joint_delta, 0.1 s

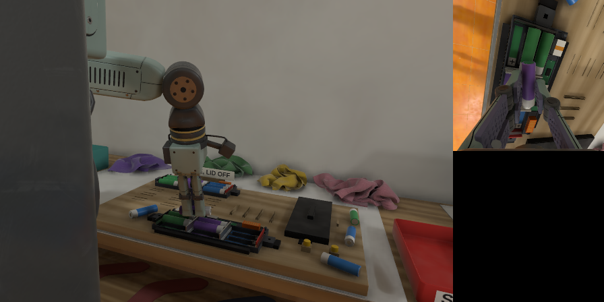R joints -69 107 81 134 86 77 13, 624 -8 81, 26 -2 -96, 95 17 26, 17. Torso joints 618. Base. Camera 66 -214 316, 95 25 -20, 26 -96 5

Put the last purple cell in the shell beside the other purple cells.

R515501492548521494556493 B500500500
